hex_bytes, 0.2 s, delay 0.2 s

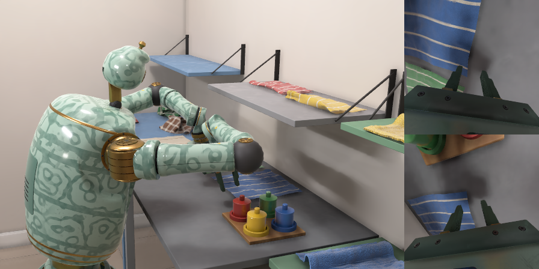R 98 571 1462, 24 97 10, -91 26 -34, 43. L 36 571 1630, 26 96 9, -90 27 -34, 43. Base. Camera 1408, 0 26 97, 100 -1 0

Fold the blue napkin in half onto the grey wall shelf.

7EC6CD85B7A68008029CF7F56CE85E79E7FC7FF9CE800800800
